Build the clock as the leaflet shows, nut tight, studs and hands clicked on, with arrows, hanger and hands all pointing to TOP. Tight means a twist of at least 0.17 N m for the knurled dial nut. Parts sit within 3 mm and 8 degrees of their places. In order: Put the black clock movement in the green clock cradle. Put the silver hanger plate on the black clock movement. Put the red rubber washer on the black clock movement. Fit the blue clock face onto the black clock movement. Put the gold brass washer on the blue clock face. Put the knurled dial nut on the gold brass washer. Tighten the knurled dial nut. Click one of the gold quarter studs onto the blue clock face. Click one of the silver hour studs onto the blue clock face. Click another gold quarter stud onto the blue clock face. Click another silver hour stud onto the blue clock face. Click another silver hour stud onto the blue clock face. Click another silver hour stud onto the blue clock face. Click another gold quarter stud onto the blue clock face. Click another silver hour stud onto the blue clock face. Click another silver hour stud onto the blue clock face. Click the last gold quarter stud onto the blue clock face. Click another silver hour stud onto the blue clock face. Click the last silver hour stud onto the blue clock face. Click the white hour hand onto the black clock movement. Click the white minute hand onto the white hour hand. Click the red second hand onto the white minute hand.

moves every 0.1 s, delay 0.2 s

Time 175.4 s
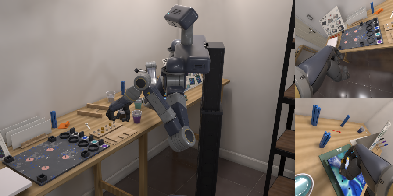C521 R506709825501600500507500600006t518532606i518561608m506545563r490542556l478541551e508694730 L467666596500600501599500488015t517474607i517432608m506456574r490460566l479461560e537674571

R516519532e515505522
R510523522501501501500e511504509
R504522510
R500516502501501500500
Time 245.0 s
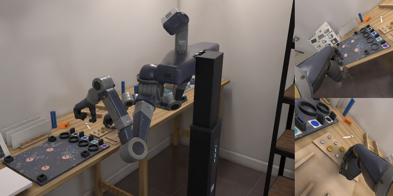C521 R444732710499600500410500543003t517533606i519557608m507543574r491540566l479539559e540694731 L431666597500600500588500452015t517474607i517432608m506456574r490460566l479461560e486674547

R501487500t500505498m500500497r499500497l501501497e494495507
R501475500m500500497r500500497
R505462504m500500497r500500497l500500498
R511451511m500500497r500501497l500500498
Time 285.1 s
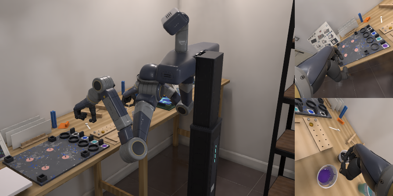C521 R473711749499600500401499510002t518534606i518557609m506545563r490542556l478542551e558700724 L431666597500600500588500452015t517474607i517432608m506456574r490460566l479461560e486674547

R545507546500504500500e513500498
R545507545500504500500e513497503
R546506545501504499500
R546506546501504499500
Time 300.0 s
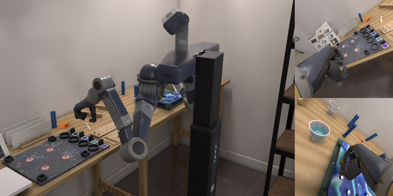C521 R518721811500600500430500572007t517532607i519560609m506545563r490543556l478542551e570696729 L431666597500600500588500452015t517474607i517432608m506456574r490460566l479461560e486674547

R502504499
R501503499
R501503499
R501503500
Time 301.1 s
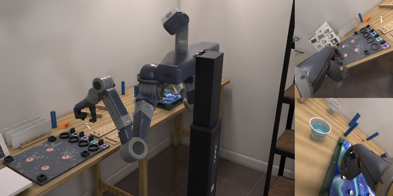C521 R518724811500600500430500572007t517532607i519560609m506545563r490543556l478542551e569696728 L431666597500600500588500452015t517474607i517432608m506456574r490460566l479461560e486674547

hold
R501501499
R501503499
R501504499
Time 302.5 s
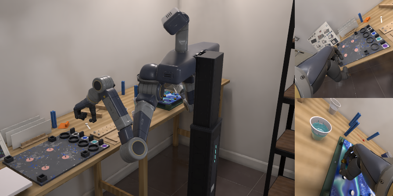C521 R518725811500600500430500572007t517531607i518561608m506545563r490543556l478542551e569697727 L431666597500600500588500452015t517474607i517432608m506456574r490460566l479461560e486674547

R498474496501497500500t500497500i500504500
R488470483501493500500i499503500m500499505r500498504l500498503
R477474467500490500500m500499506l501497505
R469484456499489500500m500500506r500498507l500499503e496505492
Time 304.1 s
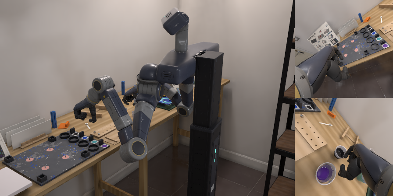C521 R472709748500600500404500527013t517527607i518567608m506543574r490540566l479539559e558700722 L431666597500600500588500452015t517474607i517432608m506456574r490460566l479461560e486674547

R464498451499489501500
R464497451499488501500
R465497451500488501500
R465497451500489501500e460484510
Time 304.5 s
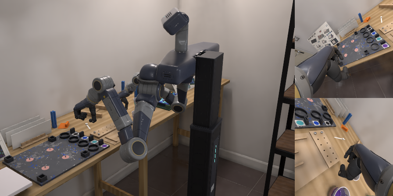C521 R455709726501600500400501510013t517527607i518567608m506543574r490540566l479539559e548697730 L431666597500600500588500452015t517474607i517432608m506456574r490460566l479461560e486674547

R465499451499489501500e458482506
R466506453499489501500
R469514458500489501500
R479526471500491501500
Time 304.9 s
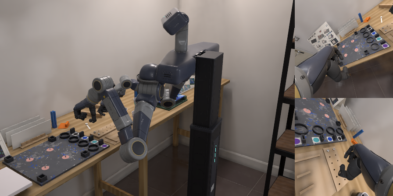C521 R439708703501600500400501492013t517527607i518567608m506543574r490540566l479539559e530690734 L431666597500600500588500452015t517474607i517432608m506456574r490460566l479461560e486674547

R490534486499492501500
R498531496499495501500
R501523501499498501500
R501512502
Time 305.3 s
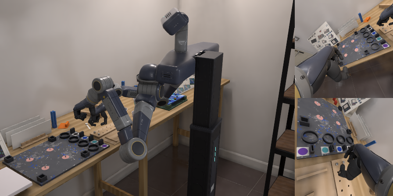C521 R429719689501600501403501477013t517527607i518567608m506543574r490540566l479539559e521688730 L431666597500600500588500452015t517474607i517432608m506456574r490460566l479461560e486674547

R501504502500500500500
hold
hold
hold
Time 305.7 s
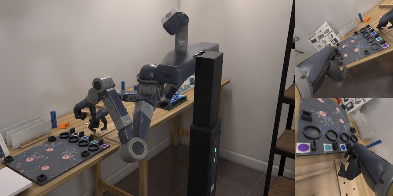C521 R429725689500600500403500475013t517527607i518567608m506543574r490540566l479539559e523689729 L431666597500600500588500452015t517474607i517432608m506456574r490460566l479461560e486674547

hold
hold
R502499501
hold
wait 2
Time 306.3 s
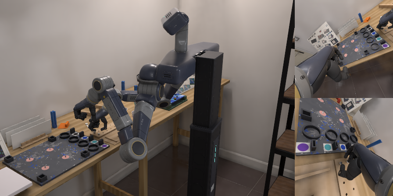C521 R429725690500600500403500475013t517527607i518567608m506543574r490540566l479539559e523690729 L431666597500600500588500452015t517474607i517432608m506456574r490460566l479461560e486674547

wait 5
R501507501
R501515501500500501500
R501515501
R501511501
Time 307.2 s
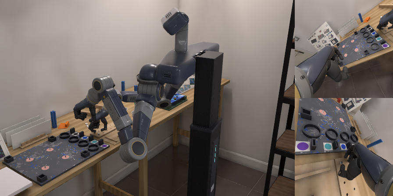C521 R429727690500600500403500475013t517527607i518567608m506543574r490540566l479539559e524690729 L431666597500600500588500452015t517474607i517432608m506456574r490460566l479461560e486674547

R501506500
hold
hold
Rt500505500i500495500
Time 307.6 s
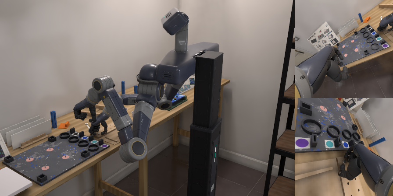C521 R428732690500600500403500475013t517527607i518566608m506543574r490540566l479539559e525691727 L431666597500600500588500452015t517474607i517432608m506456574r490460566l479461560e486674547

hold
Ri500495500
Rt500502500i501495500
Rt500502500i501495500
Rt500502500i501495500
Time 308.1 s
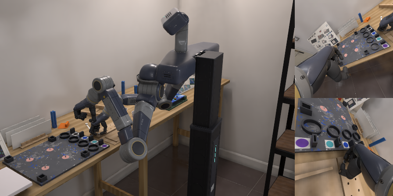C521 R429732690500600500403500475007t517531607i518562608m506543574r490540566l479539559e525691727 L431666597500600500588500452015t517474607i517432608m506456574r490460566l479461560e486674547

Rt500503500i500495500
Rt500500499i500498499
Rt501503497i501497497m500500498r500500498l500501498
Rt501505496i501495496m500500497r500500497l501500497
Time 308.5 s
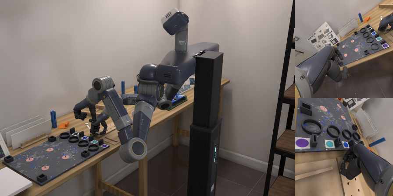C521 R428732690500600500403500475003t517533607i519557609m506543574r490540566l479539559e525691727 L431666597500600500588500452015t517474607i517432608m506456574r490460566l479461560e486674547

Rm500500497r500500497l501500497
R501496500t500505498i501493497m500500497r500500497l501500497
R501491500m500500497r500500497e497496505
R501481501t500503499i501495498m500500497r500500497l500500498
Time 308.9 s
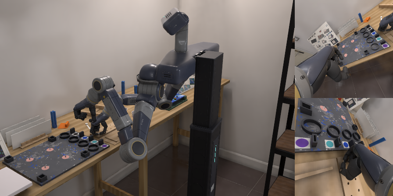C521 R429732690500600500403500475002t518534606i518557608m506543571r490540563l479539557e525691727 L431666597500600500588500452015t517474607i517432608m506456574r490460566l479461560e486674547

R503471504500501500500t500502499i501497498m500500497r500500497l500500498
R510462514500503500500r500501498l500501499
R518458527500503500500m500501499
R527470541499503500500i500496498
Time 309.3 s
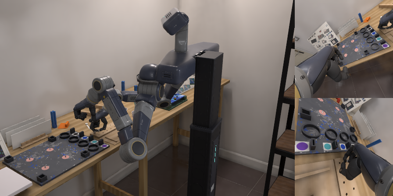C521 R429724691499600500403499476002t518534606i519557608m507543567r490540560l479539554e524689730 L431666597500600500588500452015t517474607i517432608m506456574r490460566l479461560e486674547

R533486551500504499500t500503499i500495498m500501499r500501499l500501499e533506512
R535494554500504499500t500503498m500500498e537507508
R535497554500503499500t500504498i501494497m500500498r500501498l500501498e536508503
R535497555500503499500t500505498m500500498e534507501
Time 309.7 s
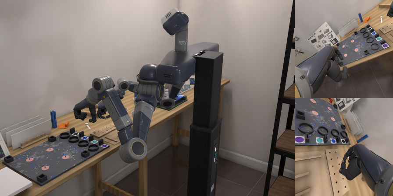C521 R439711707499600500402499482002t518534606i518557608m507544566r490541559l479541553e533691735 L431666597500600500588500452015t517474607i517432608m506456574r490460566l479461560e486674547

R535497555500504500500t500505497i501493496r499501498e531505500
R535497554500504500500m500501499
R535497554500504499500
R535497555500503499500
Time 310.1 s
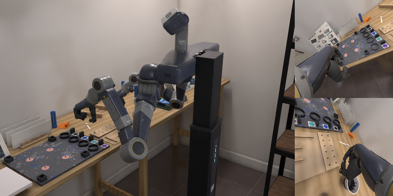C521 R454710731499600500401499487002t517534606i518557608m507544564r490542557l478542551e549694735 L431666597500600500588500452015t517474607i517432608m506456574r490460566l479461560e486674547

R535497555500503499500
R535497554500504499500e517494509
R534497553500504500500e516492511
R534497554500504500500e514490512
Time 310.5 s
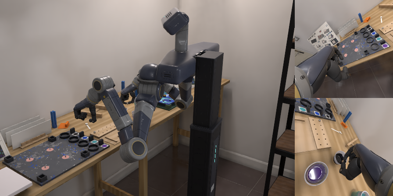C521 R469708755499600500400499492003t517534606i518557608m507545563r489543556l478542551e558694735 L431666597500600500588500452015t517474607i517432608m506456574r490460566l479461560e486674547

R535496554501504499500e512488514
R535496554501504499500e511487516
R534497553500504500500e510485518
R534497553500503500500
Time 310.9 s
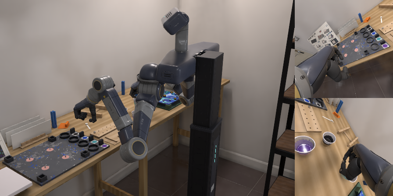C521 R485707780500600500400500498003t517534606i518557608m507545563r489543556l478542551e565690741 L431666597500600500588500452015t517474607i517432608m506456574r490460566l479461560e486674547

R534497553500503500500
R534501553500504500500
R532508549501504500500
R523521535501504500500
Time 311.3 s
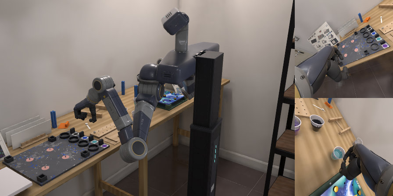C521 R500706804500600499400500504003t517534606i518557608m507545563r489543556l478542551e568682749 L431666597500600500588500452015t517474607i517432608m506456574r490460566l479461560e486674547

R514532521
R506531509501502499500
R501524501e500504496
R500513498
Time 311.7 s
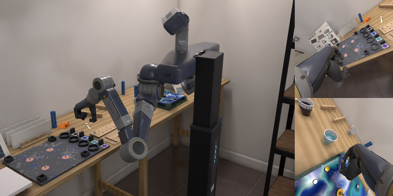C521 R510715820499600499400499509003t517534606i518557608m507545563r489543556l478542551e568677753 L431666597500600500588500452015t517474607i517432608m506456574r490460566l479461560e486674547

hold
hold
hold
hold
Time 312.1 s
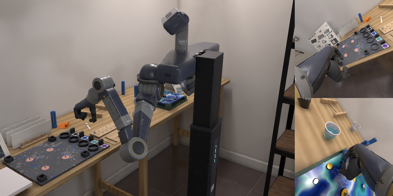C521 R510721821500600500400500510003t517534606i518557608m507545563r489543556l478542551e568678752 L431666597500600500588500452015t517474607i517432608m506456574r490460566l479461560e486674547

hold
R500499498500500501500
R499499498
hold
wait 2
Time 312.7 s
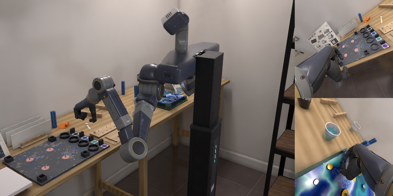C521 R510721820500600500400500510003t517534606i518557608m507545563r489543556l478542551e568679752 L431666597500600500588500452015t517474607i517432608m506456574r490460566l479461560e486674547

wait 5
R502501499
R502503499500500499500
R502504499
R501503499
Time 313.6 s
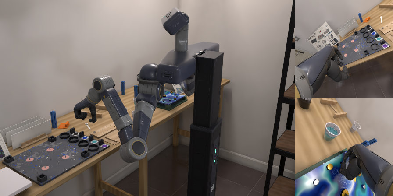C521 R510722820500600500400500510003t517534606i518557608m507545563r489543556l478542551e568679752 L431666597500600500588500452015t517474607i517432608m506456574r490460566l479461560e486674547

R501503499
R501502499
R500501499
Rt500504498i502492495
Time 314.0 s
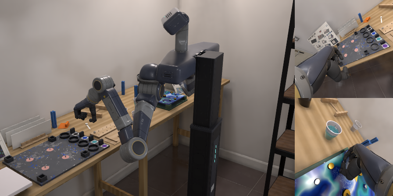C521 R510724820500600500400500510003t517534606i518557608m507545563r489543556l478542551e568679752 L431666597500600500588500452015t517474607i517432608m506456574r490460566l479461560e486674547

hold
hold
R501501499
R501503499
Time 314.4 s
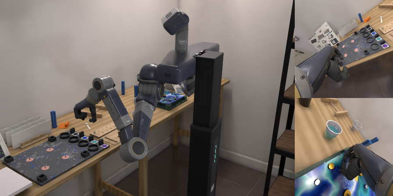C521 R510724820500600500400500510003t517534606i519557608m507545563r489543556l478542551e567679752 L431666597500600500588500452015t517474607i517432608m506456574r490460566l479461560e486674547

R501504500
R501503500
R501502499
R501502499
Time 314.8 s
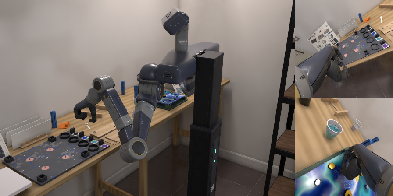C521 R510725820500600500400500510003t517534606i519557608m507545563r489543556l478542551e567679752 L431666597500600500588500452015t517474607i517432608m506456574r490460566l479461560e486674547

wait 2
R501500499t500502499i500496498
R501499499t500501500i500499500
R501498499t500498500i500501500
R501496499t500497500i500503500
R500485499t500496500i500504500
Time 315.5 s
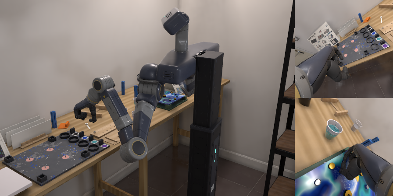C521 R510725820500600500400500510003t517533607i519557608m507545563r489543556l478542551e567680752 L431666597500600500588500452015t517474607i517432608m506456574r490460566l479461560e486674547

R498473496500498500500t500494501i499508500m500499503r500499502l500499501
R488471481500494500500t500497500m500499506r500499504l500498504
R476475464500492500500m500498507l500499503
R468485454500491500500i499502500m500499507r500499506l501499506e498512489
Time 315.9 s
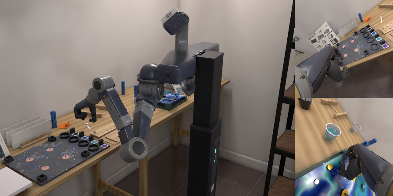C521 R510719820500600500400500509010t517529607i519562608m507545564r490542557l478541551e568679752 L431666597500600500588500452015t517474607i517432608m506456574r490460566l479461560e486674547

R465493450500491500500e496513488
R464497448499490500500m500500503r500499505l501499504e492513488
R464498448499490501500r500500502e490512489
R465498449500491501500r500500502e489510491
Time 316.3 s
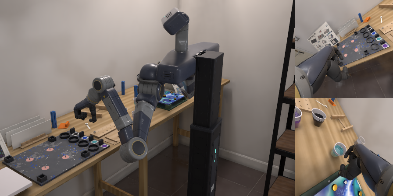C521 R499712804501600501400501497013t517527607i518567608m507543572r490541562l478540557e567683748 L431666597500600500588500452015t517474607i517432608m506456574r490460566l479461560e486674547

R465497449500491500500
R464497449499491500500
R464498449499491500500
R465498449500490500500
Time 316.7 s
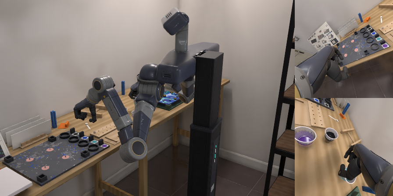C521 R480711778500600501402501481013t517527607i517567608m507543574r490540566l479539559e562688744 L431666597500600500588500452015t517474607i517432608m506456574r490460566l479461560e486674547

R465497449500490501500e481499501
R465497449499491501500e479497502
R465497449500491500500e474496502
R465498449500491500500e471494502
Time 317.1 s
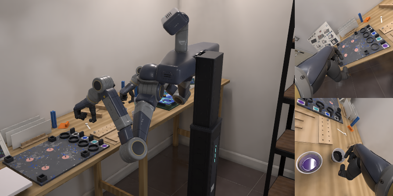C521 R464710755501600501406501467013t517527607i517567608m507543574r490540566l479539559e553689743 L431666597500600500588500452015t517474607i517432608m506456574r490460566l479461560e486674547

R465498449499491501500e469492501
R465497449499491501500
R465497449500491501500
R465497450500491501500
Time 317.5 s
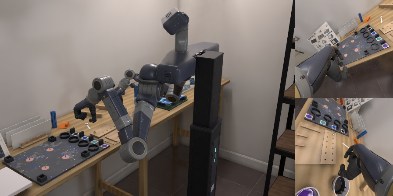C521 R448709732501600500411501454013t517527607i517567608m507543574r490540566l479539559e540686744 L431666597500600500588500452015t517474607i517432608m506456574r490460566l479461560e486674547

R465499450500491501500
R466505451500491501500
R469513456500491501500e465488485
R479525470499492501500
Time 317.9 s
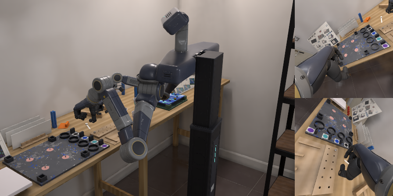C521 R432708710501600500419501441013t517527607i517567608m507543574r490540566l479539559e523681741 L431666597500600500588500452015t517474607i517432608m506456574r490460566l479461560e486674547

R490534485499493501500
R497533495
R501524500500498501500
R502512501
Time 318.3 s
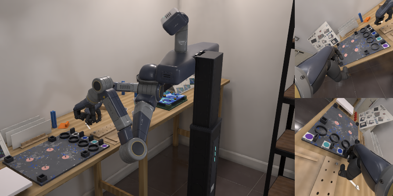C521 R421719695501600500427501431013t517527607i517567608m507543574r490540566l479539559e512678734 L431666597500600500588500452015t517474607i517432608m506456574r490460566l479461560e486674547

hold
hold
hold
hold
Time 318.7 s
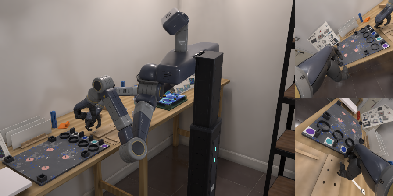C521 R421725695500600500429500430013t517527607i517567608m507543574r490540566l479539559e512680732 L431666597500600500588500452015t517474607i517432608m506456574r490460566l479461560e486674547

hold
R502499501
R502499502
hold
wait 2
